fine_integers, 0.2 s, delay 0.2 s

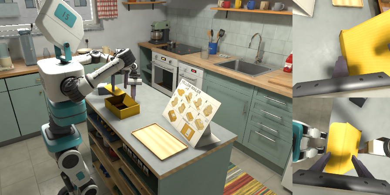R 420 27 198, -5 10 -99, 100 6 -4, 88. L 541 49 61, -22 -29 -93, -97 -2 24, 0. Base. Camera -203 -1300 808, 49 76 -43, 84 -54 0
41994,2665,19794,-20847,-22103,-634,8784,54083,4874,6073,20141,-19074,527,0,0,0,0

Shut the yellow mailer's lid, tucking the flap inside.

42079,2647,16341,-20852,-22110,-654,8783,53674,4788,6079,20138,-19069,530,0,-10,-1,0
